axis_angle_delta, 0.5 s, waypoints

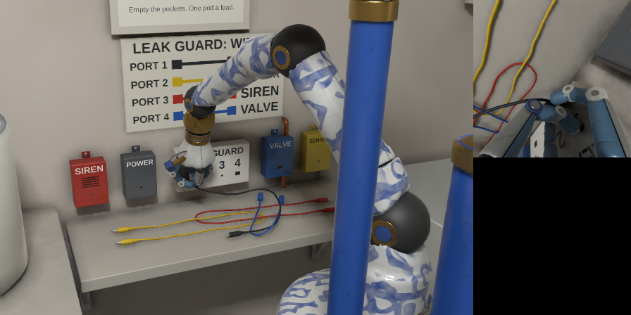R 570 241 64, 27 2 -96, 96 9 27, 14, tips 0 29 101, 8 1 127, -8 1 127. Camera -657 500 613, 90 -27 -35, -29 -96 1

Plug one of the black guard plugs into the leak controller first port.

position: 0.1 0.2 0.5; gripper: 2.5; thumb: 0.0 -4.9 3.2; index: 0.9 1.0 0.7; middle: -1.0 1.2 0.9
